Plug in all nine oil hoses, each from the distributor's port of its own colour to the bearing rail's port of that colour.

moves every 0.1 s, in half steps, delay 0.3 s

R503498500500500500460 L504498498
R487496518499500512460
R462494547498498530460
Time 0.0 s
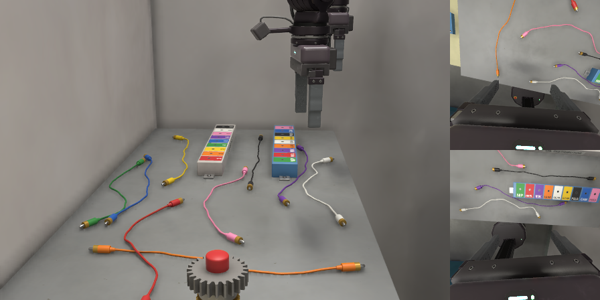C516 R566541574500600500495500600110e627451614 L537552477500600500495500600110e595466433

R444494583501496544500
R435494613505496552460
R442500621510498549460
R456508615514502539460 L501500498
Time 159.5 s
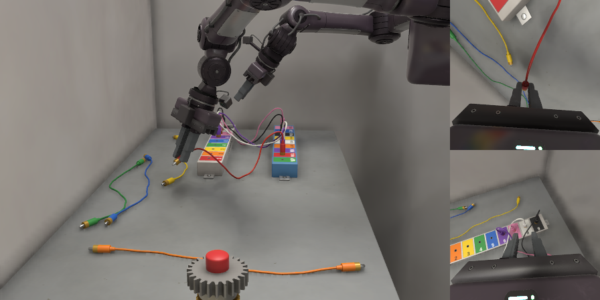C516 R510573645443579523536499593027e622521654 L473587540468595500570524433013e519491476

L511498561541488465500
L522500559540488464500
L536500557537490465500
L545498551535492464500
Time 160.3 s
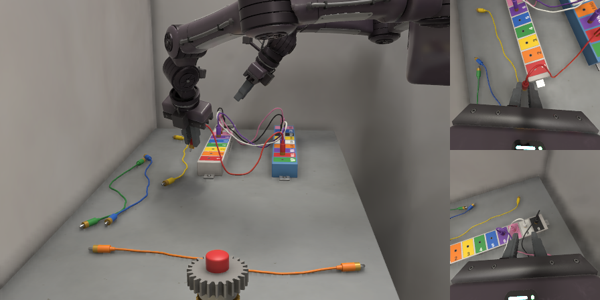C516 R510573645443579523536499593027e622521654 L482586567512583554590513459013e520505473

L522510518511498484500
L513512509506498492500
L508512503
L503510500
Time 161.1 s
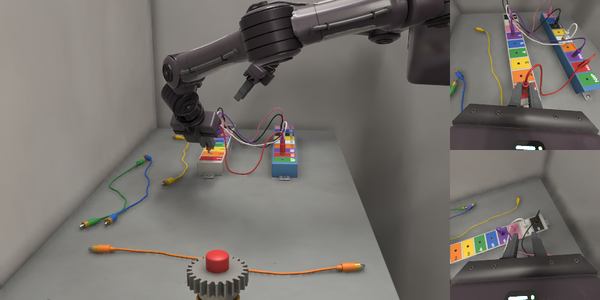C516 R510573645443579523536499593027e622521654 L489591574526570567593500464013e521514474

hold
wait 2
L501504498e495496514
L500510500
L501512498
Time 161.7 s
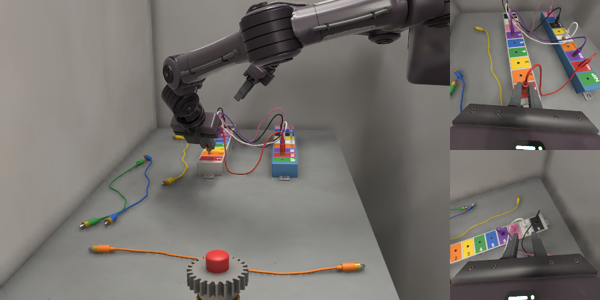C516 R510573645443579523536499593027e622521654 L489591574526570567593500464013e521514474

L502512497
L502512497
L502512497
L502510497
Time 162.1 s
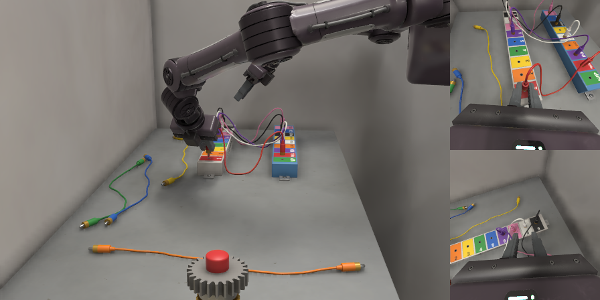C516 R510573645443579523536499593027e622521654 L489593575526570567593500464013e521514475

hold
hold
L501512496
L501516496497500500500
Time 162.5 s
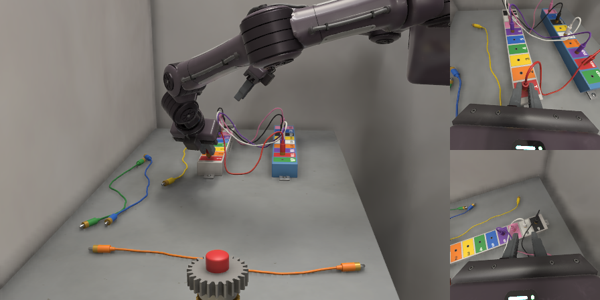C516 R510573645443579523536499593027e622521654 L489595574526569567593500464013e521515476

L501518496
L501518496496500502500
hold
L501514496
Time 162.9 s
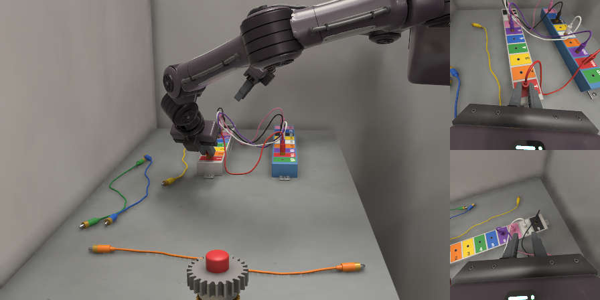C516 R510573645443579523536499593027e622521654 L489596574526569567593500464013e521516477

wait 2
L502504497497498500500
L501496498
L501494498
L501494498500500500500
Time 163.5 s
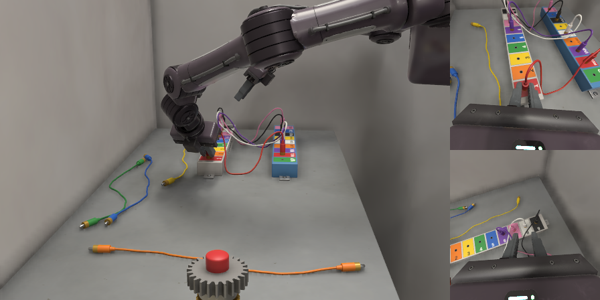C516 R510573645443579523536499593027e621521653 L489596574526569567593500464013e521516477

hold
hold
L501496498502500501514
L501498498
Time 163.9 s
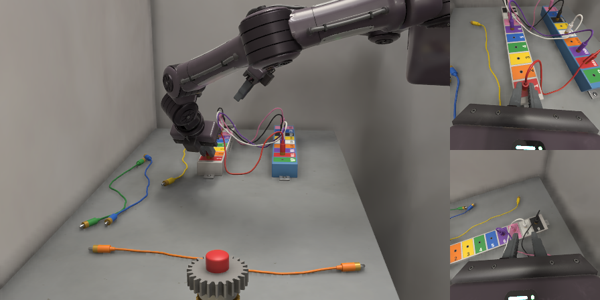C516 R510573645443579523536499593027e622521654 L489596574526570566593499464013e521516477

hold
hold
hold
hold
hold
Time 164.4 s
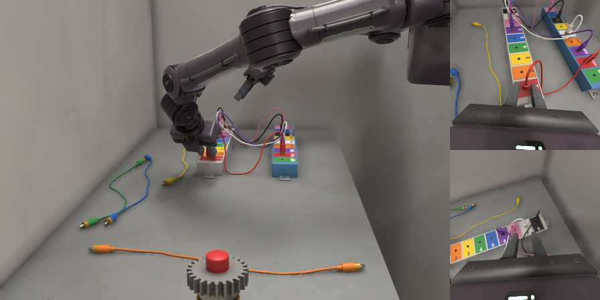C516 R510573645443579523536499593027e622521654 L489596574526570567593500464027e521516476

hold
hold
L506498499
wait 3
L496476485502500501500
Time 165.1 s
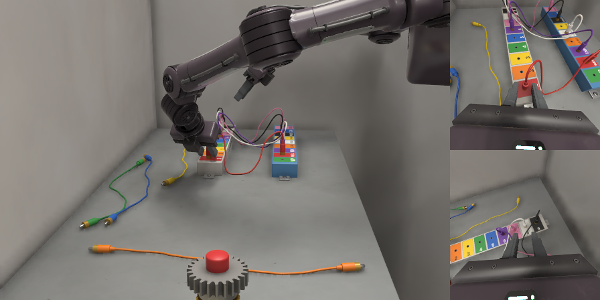C516 R510573645443579523536499593027e622521654 L489596574526570567593500464027e521516476

L489452470504502505500
L489434468510506517500
L490430476517512529500
L488440486523516543500
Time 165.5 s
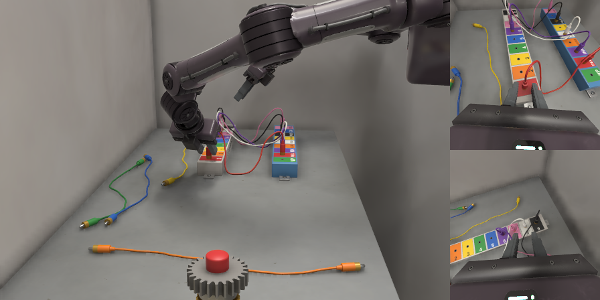C516 R510573645443579523536500593027e622521654 L488591572525569568593502463027e521514472

L482456495527516556500
L474480484521512564500e520496448
L463496472516506568500e520496451
L453508452508500569500e526504450
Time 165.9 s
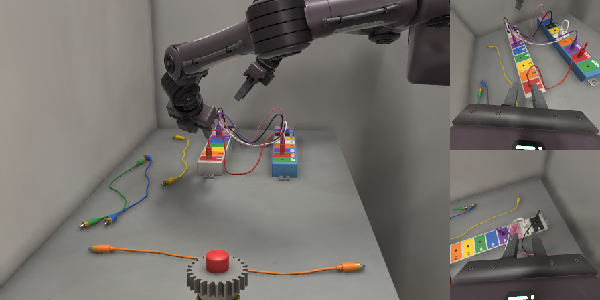C516 R510573644443579523536499593027e622521654 L484579568512563576583536457027e524510459

L445518435498496569500e524504456
L439524416487492567500
L435526401478488563500
L436530382465486556500
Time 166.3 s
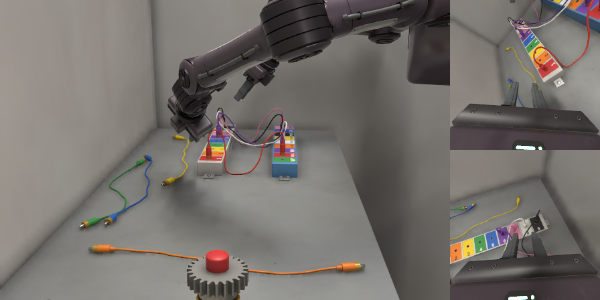C516 R510573644443579523536499593027e622521654 L476580560485558580556571458027e528510449

L439534364454484551500
L443532348446484545500
L449532332438484537500
L461530322430486527500e519482477
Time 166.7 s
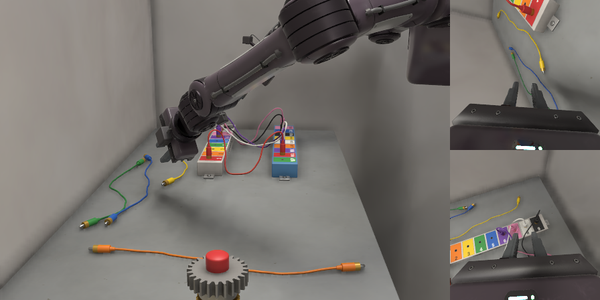C516 R510573644443579523536499593027e622521654 L460587533448560561522578442027e537508437

L476532317425486516500
L491528325425488506500
L505528343431490498500
L511520380445492495500
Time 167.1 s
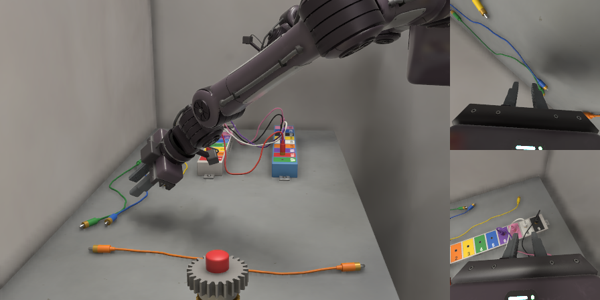C516 R510573644443579523536499593027e622521654 L451594494430568521516544412027e542505430

L512514420462494495500
L509508460479496495500
L505502486
L503498500
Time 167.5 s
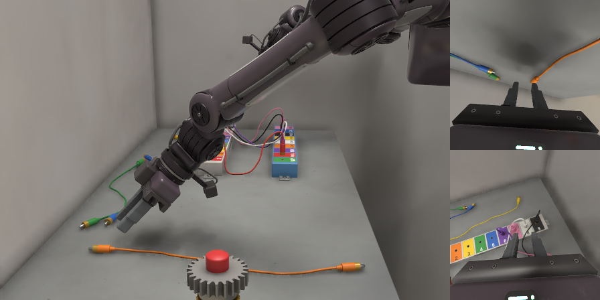C516 R510573644443579523536499593027e621521653 L452599467431572488522504402027e544504429

hold
hold
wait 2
L502496504
L502496504
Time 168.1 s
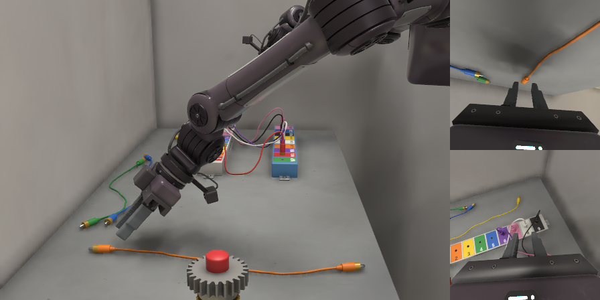C516 R510573644443579523536499593027e621521653 L452600465432572485523500403027e544505429

L502496504
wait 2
L488506496
L472514490
L469520488497500500500
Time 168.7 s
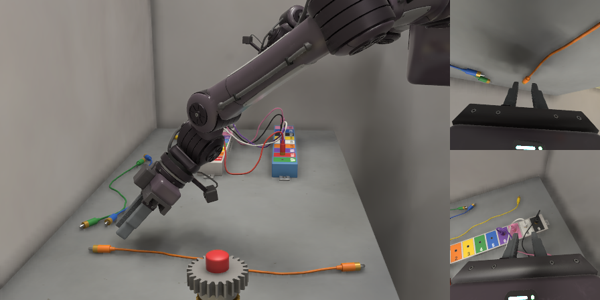C516 R510573644443579523536499593027e621521653 L452600466432572485523500403027e544505429

L474520492
L483518496
L491514499
L498510499e486502517
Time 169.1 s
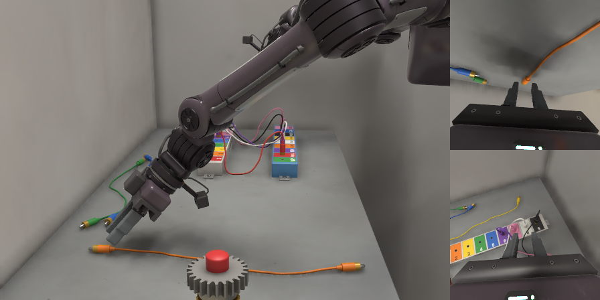C516 R510573644443579523536499593027e621521653 L447603464432572484523500403027e541506432

L501506498
hold
hold
hold
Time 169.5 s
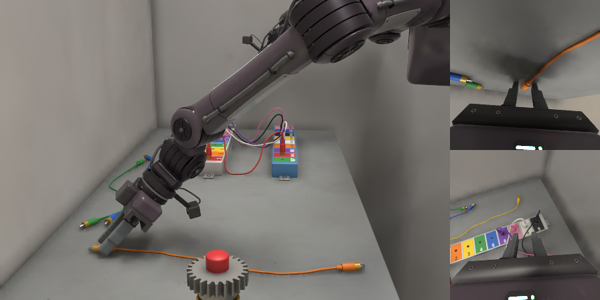C516 R510573644443579523536499593027e622521654 L444607463432572484523499403027e538507435

L502500501500500500473
hold
hold
hold
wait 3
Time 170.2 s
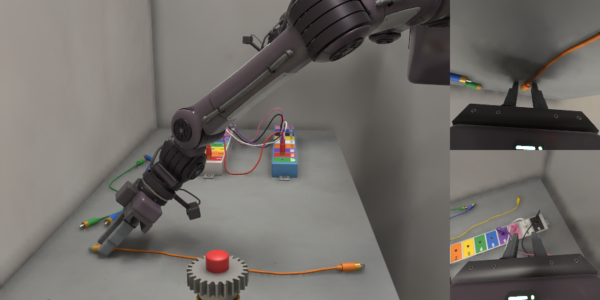C516 R510573644443579523536499593027e622521653 L444607463432572484523500403024e538507436

hold
hold
hold
L507474507502498501500
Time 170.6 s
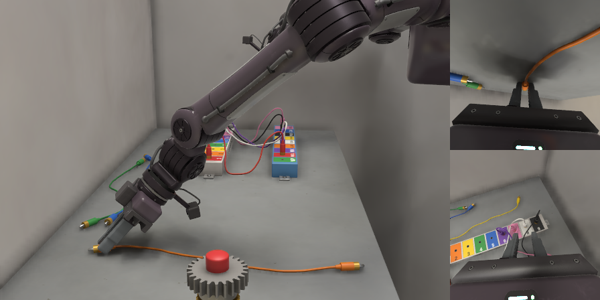C516 R510573644443579523536499593027e622521653 L444607464432572484522500403013e538507436

L512448521505496503500
L517428541511496508500
L524422560518494513500
L528424578526490516500
L532430591533488519500
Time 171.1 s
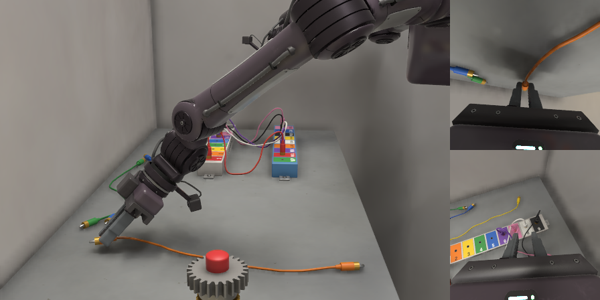C516 R510573644443579523536499593027e622521653 L445600467431571485524503403013e541505432

L534436597538488519500
L538440600542486517500
L544450601546486515500
L550462603547486513500e482504519
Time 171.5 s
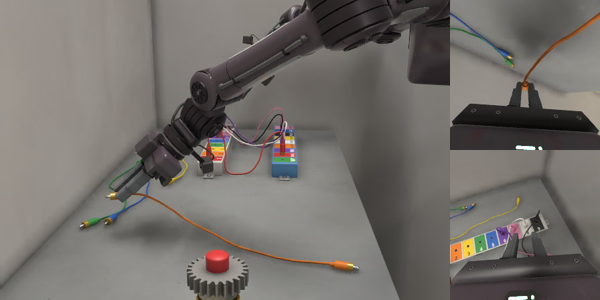C516 R510573644443579523536499593027e622521653 L450586482425565493529523407013e543503429

L557476606548484509500e470508528
L559486607550482506500
L563496605551482504500
L567500603552482502500
